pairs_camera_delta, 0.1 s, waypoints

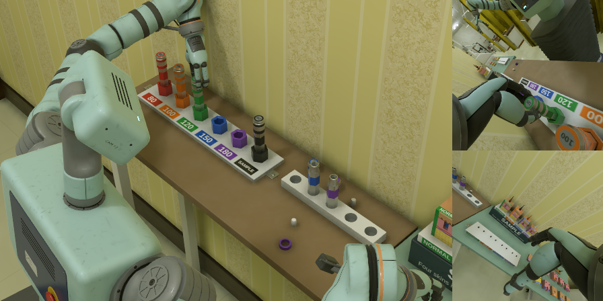R 253 234 1073, 5 74 67, 82 -41 39, 81, tips 13 -10 103, 18 89 104, 3 90 105. L -67 -169 1843, 5 74 67, -38 -61 70, 18, tips 15 -24 104, 21 -57 106, 5 -52 105. Base. Camera 1237, -5 -74 -67

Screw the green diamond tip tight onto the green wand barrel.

R: position x=-1 y=+0 z=-1 rotation rx=+0.0 ry=+0.1 rz=-0.1 | L: position x=-3 y=+1 z=-1 rotation rx=+0.1 ry=-0.5 rz=+0.1 grip=-13 thumb thumb_x=+0 thumb_y=+1 thumb_z=+0 index index_x=+0 index_y=-1 index_z=+0 middle middle_x=+0 middle_y=-1 middle_z=+0 | base forward=+0 left=-1 turn_left=+0.0
